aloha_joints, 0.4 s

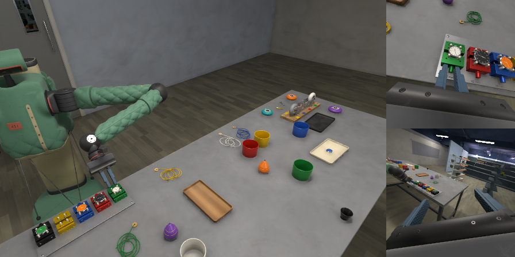R joints 32 42 13 134 -97 68 -24, 623 -313 295, 68 73 -7, 68 -59 44, 110. L joints 99 70 -100 128 -138 76 83, 741 377 31, 72 21 -66, 28 -96 0, 16. Torso joints 479. Base. Camera 1558 429 768, -78 32 -54, 40 91 -4
[1.720, 1.219, -1.753, 2.242, -2.410, 1.323, 1.446, 0.15, 0.565, 0.736, 0.229, 2.332, -1.686, 1.195, -0.413, 1.00, 0.479, 0.000, 0.000, 0.000]

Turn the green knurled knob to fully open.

[1.749, 1.195, -1.784, 2.237, -2.407, 1.333, 1.468, 0.14, 0.571, 0.737, 0.227, 2.330, -1.686, 1.196, -0.410, 1.00, 0.476, 0.000, 0.000, 0.001]
